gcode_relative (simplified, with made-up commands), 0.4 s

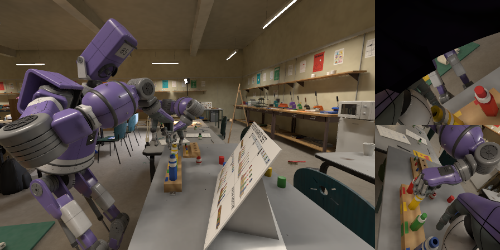R 440 -102 1023, 0 0 -100, 43 90 0, 29, tips 15 17 124, 15 77 125, 6 43 74, -10 41 66. L 444 73 947, 0 1 -100, 98 21 0, 15, tips 16 -26 124, 15 -67 125, 7 -45 63, -10 -43 56. Base. Camera 649 -716 1181, -17 97 -15, 99 17 -1

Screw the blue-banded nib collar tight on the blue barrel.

T1 G91 G1 X30.8 Y15.8 Z-32.6 A0.3 B-0.2 C-13.6 S29.3
T2 G91 G1 X0.0 Y0.0 Z0.0 A0.0 B0.0 C0.0 S0.0
